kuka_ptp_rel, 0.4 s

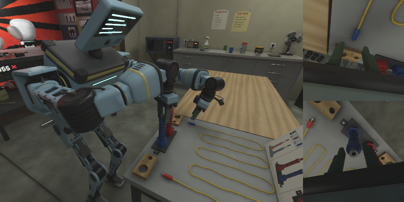R joints 125 17 -79 86 -86 103 -166, 528 -47 158, -1 0 -100, -83 56 0, 41. L joints 118 14 -84 42 95 -109 -144, 619 186 65, -34 -2 -94, 12 -99 -2, 42. Torso joints 354. Base. Camera 721 -535 497, -41 80 -45, 89 46 1

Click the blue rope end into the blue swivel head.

R: PTP_REL {A1 0.01, A2 -0.01, A3 -0.02, A4 0.00, A5 0.02, A6 -0.02, A7 0.32}
R: GRIP(25.3)
